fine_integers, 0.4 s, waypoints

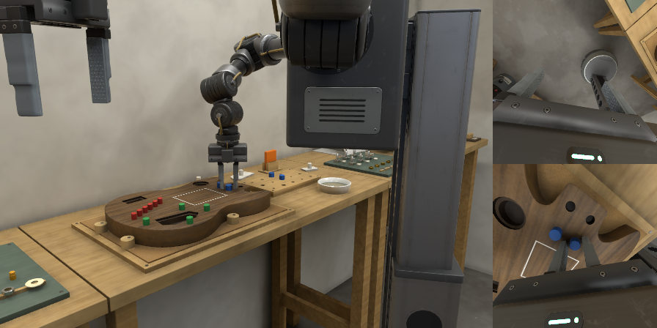R 371 -310 78, 0 0 -100, -97 -23 0, 28. L 322 460 403, 0 0 -100, 0 -100 0, 110. Base. Camera 33 863 443, 23 -94 -24, -97 -23 -1
37138,-31043,7848,-24623,19508,27,2833,32174,46046,40345,31415,-2,0,11000,0,0,0

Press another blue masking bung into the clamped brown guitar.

35778,-34306,10814,-24603,19510,-89,3633,32164,46038,40317,31418,-8,0,11000,1,-1,-5
